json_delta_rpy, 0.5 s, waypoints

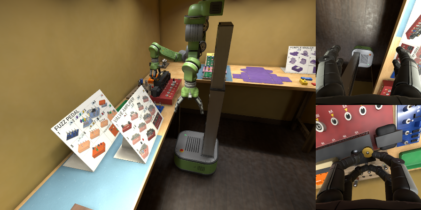R 398 119 186, 4 -1 -100, 25 97 0, 15, tips 17 -16 146, 18 15 145, -18 6 142, -18 -6 142. L 46 574 204, 0 0 -100, 99 12 0, 126, tips 18 74 147, 18 -74 147, -18 -74 147, -18 74 147. Base. Camera -44 1382 722, 28 -81 -51, -95 -30 -4

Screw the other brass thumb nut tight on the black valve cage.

{"right": {"position": {"x": -3.7, "y": 1.4, "z": 0.5}, "rotation": {"roll": 0.1, "pitch": 0.4, "yaw": 0.1}, "grip": 0.14, "thumb": {"thumb_x": -0.2, "thumb_y": -1.1, "thumb_z": 0.0}, "index": {"index_x": 0.0, "index_y": 1.1, "index_z": 0.1}, "middle": {"middle_x": 0.0, "middle_y": 1.0, "middle_z": 0.0}, "ring": {"ring_x": 0.0, "ring_y": -1.1, "ring_z": 0.0}}, "left": {"position": {"x": -1.7, "y": 0.3, "z": -0.2}, "rotation": {"roll": 0.0, "pitch": -0.1, "yaw": 0.0}}, "base": {"forward": -0.1, "left": 0.0, "turn_left": 0.0}}
